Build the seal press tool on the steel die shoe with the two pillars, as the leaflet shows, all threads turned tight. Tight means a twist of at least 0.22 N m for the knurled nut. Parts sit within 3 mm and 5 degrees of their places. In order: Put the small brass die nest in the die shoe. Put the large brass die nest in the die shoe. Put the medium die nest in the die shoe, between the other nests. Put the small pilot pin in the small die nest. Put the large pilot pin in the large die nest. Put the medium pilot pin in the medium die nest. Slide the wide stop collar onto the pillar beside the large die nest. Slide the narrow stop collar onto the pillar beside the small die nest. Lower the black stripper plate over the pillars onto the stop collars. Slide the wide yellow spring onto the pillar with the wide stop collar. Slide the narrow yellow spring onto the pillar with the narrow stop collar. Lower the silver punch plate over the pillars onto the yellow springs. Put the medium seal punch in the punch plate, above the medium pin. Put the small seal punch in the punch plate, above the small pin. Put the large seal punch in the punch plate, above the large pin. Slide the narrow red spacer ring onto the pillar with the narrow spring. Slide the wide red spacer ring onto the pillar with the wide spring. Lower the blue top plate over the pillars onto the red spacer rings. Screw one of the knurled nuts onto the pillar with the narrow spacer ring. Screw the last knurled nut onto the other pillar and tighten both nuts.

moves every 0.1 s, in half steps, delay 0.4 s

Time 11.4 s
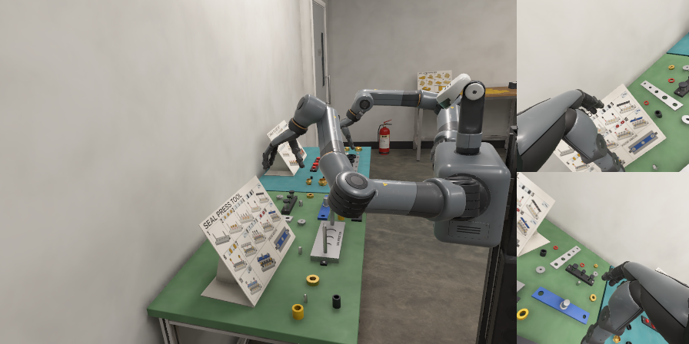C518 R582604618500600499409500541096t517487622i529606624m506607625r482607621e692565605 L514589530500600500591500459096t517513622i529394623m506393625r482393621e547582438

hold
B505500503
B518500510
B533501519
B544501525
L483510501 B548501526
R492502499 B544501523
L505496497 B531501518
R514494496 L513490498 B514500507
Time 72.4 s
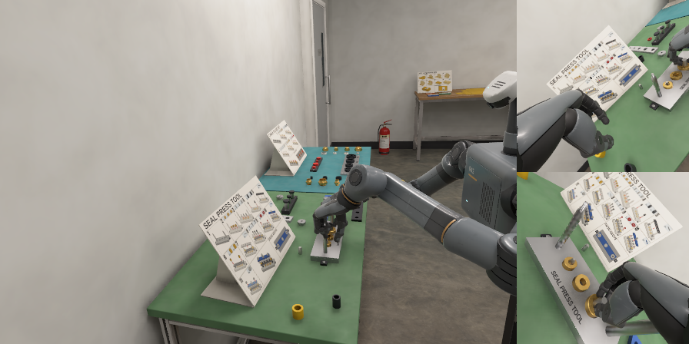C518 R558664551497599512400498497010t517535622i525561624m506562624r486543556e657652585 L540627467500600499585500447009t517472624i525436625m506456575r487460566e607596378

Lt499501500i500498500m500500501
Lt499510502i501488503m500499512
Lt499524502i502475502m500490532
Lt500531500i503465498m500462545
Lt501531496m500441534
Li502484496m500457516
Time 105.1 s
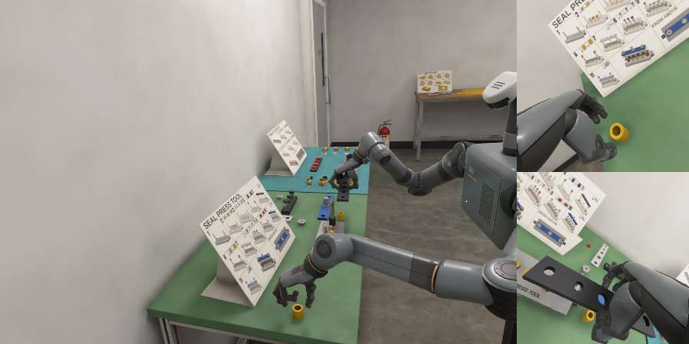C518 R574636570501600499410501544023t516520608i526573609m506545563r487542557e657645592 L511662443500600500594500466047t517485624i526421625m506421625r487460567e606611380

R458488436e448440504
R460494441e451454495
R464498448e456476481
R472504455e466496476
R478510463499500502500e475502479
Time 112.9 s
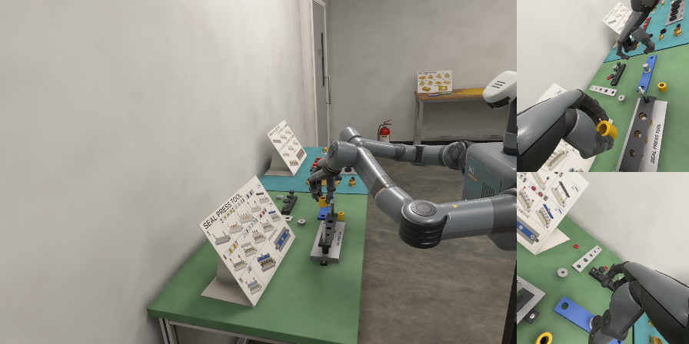C518 R564638605500600499406501535034t517512611i527580613m506544575r487540566e672620608 L549626537500600500554499416023t517472623i525432624m506433624r486457556e585599434

R501512503 L529516566502512501500
L517520539501508503500
R500500500 L507522517502506501500
L501518504
L501510503
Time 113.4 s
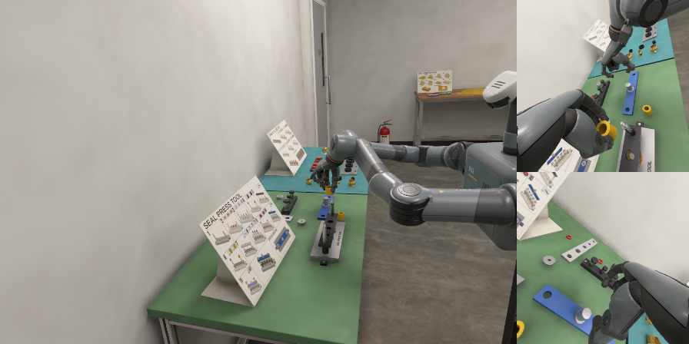C518 R565644615500600500406500533034t517512611i527580613m506544575r487540566e675621608 L559628561501600499539499408023t517472623i525432625m506433624r486457556e589597454

L501506503
hold
hold
hold
hold
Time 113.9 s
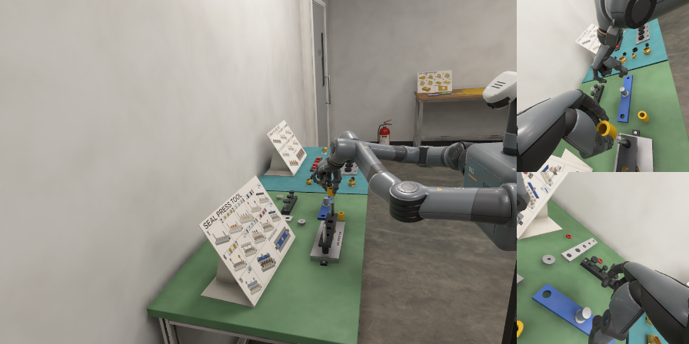C518 R565645615500600500406500533034t517512611i527580613m506544575r487540566e675622608 L561632565500600500536500407023t517472623i525432625m506433624r486457556e590599456

Lt502482495m500510496
hold
R500502500
hold
hold
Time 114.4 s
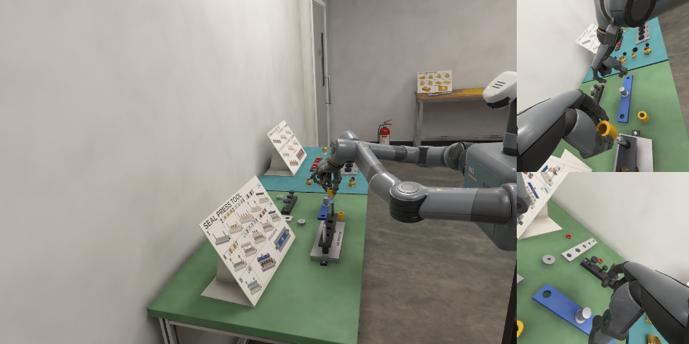C518 R565645615500600500406500533034t517512611i527580613m506544575r487540566e675621608 L561632566500600500536500407023t517472623i525432625m506433624r486457556e590599456

hold
L501506496
L500512494
L499520496
L500522500
L502524501
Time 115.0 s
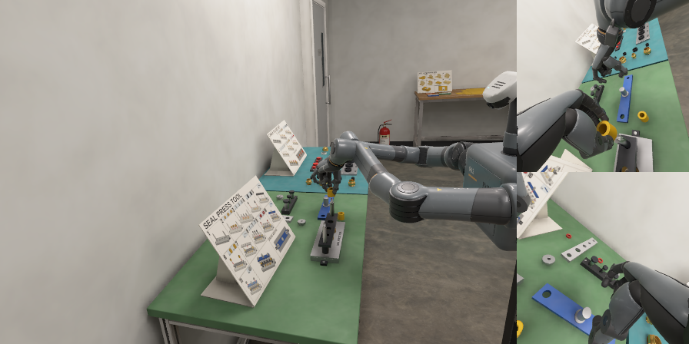C518 R565645615500600500406500533034t517512611i527580613m506544575r487540566e675622608 L561633565500600500536500407023t517472623i525432625m506433624r486457556e590600456

L500524500
L500524500
L501528498
L501536498
L500542500
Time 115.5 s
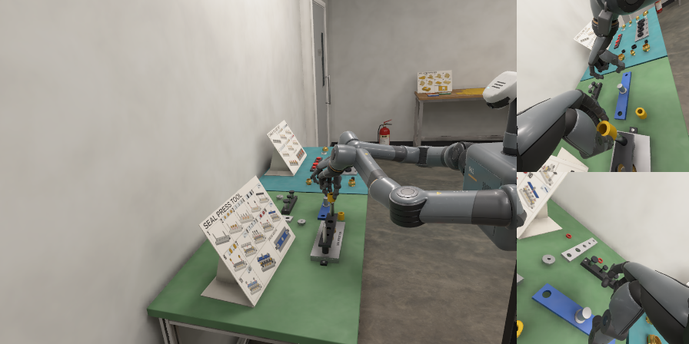C518 R565645615500600500406500533034t517512611i527580613m506544575r487540566e675622608 L561639565500600500536500407023t517472623i525432625m506433624r486457556e590603455

L500542500
L501540498
L500532500
L500524500e501502498
L500512500e501500498
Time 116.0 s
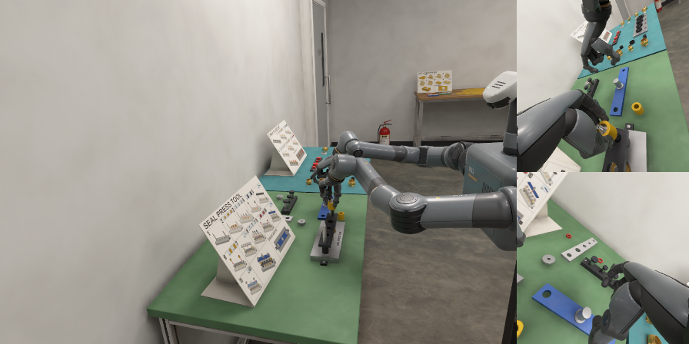C518 R565645615500600500406500533034t517512611i527580613m506544575r487540566e675622608 L561649565501600500536500407023t517472623i525432625m506433624r486457556e590608455

hold
L501502498
hold
hold
Rt500498503i500503504m500500505
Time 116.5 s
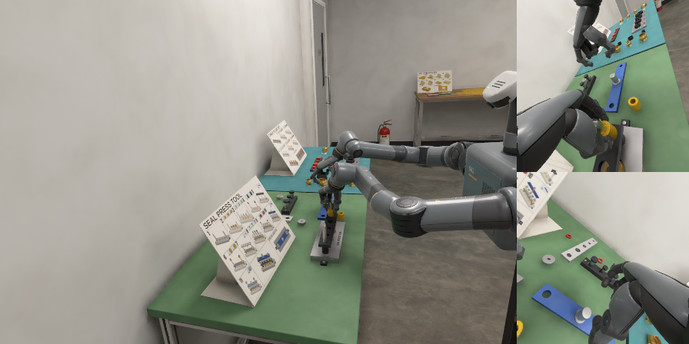C518 R565645615500600500406500533034t517512611i527580613m506544575r487540566e675621608 L561654565500600500536500407023t517472623i525432625m506433624r486457556e591610455

Rt500492509i501511510m500502521
Rt500483511i502520511m500523541
Rt500480507i501518506m500555542
Rt501484502i501509502m500552526
Ri500504499m500534507
Ri500503499m500517499
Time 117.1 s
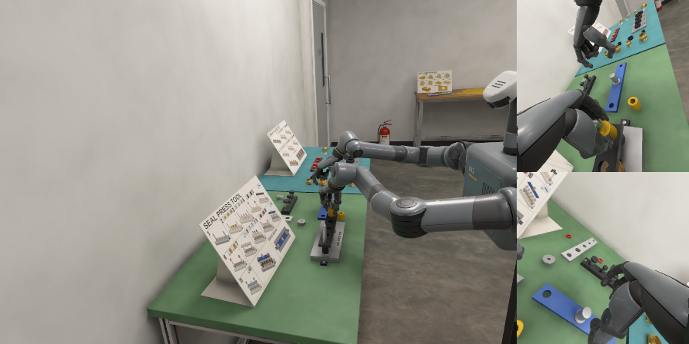C518 R565645615500600500406500533052t516503620i528594623m506548599r487540566e675621608 L561654565500600500536500407023t517472623i525432625m506433624r486457556e591610454

Rt500499500m500509499
hold
hold
R506490483500496500500t500503501i500497501m500497500 Lt501487496i500506498m500507497
R514482463500490500500t500508502i499491501m500491500 Lt500495499i500502499m500502499
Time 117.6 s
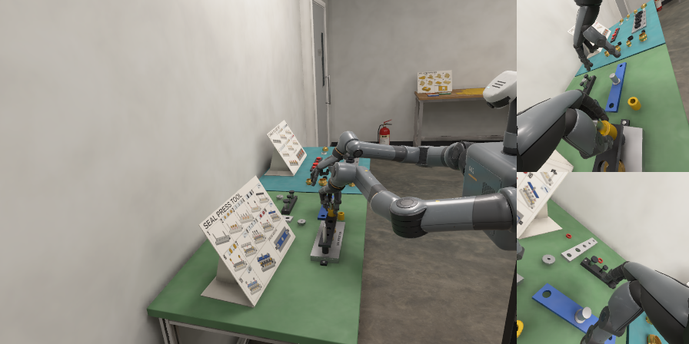C518 R565645615500600500406500533096t517487622i529605624m506606625r487540566e675621608 L561654565500600500536500407023t517472623i525432625m506433624r486457556e591610454

R525488443500486500500t500513502i499488501m500488500 Lt500501500i500499500m500499500
R532504428498484499500t500511501i499489500m500488500 Lt500501500i500499500m500499500
R537526419499482497500t499511499i499490499m500488500 Lt500502500i500498500m500499500
R535544419501480498500t499509499i499489499m500488500 L500498500t500502500i500498500m500498500
R527558435500482500500t500511500i499489500m500488500e532518492 L500482500t500506500i501494500m500494500r500501502
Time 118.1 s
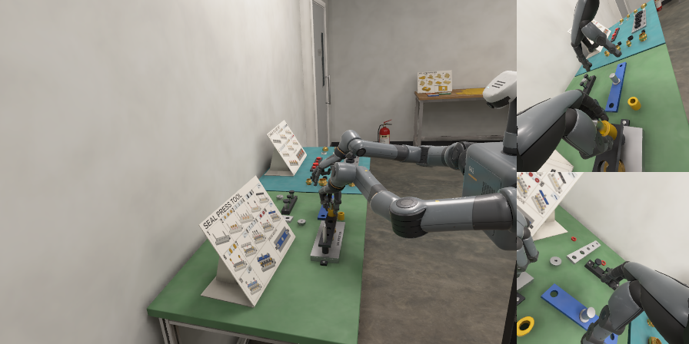C518 R568643608500600500404500528086t517495624i528596625m506598624r487540566e678621608 L561654565500600500536500407025t517473623i526431624m506432624r486457556e591610454

R521562456498484499500t500511500i499494500m500490500 L500464500t500507500m500493500r500501505
R511554478498488499500t500505500i499495500m500495500 L500446500i500497500m500496500r500502506
R502540492498492499500t500503500i500496500m500497500 L498432499r500502506
R501524498t500499500i500500501m500499500 L496416492500496500500r500501505
R501514498t500507499i500497500m500496499r500500499 L496410480500490500500r500500504
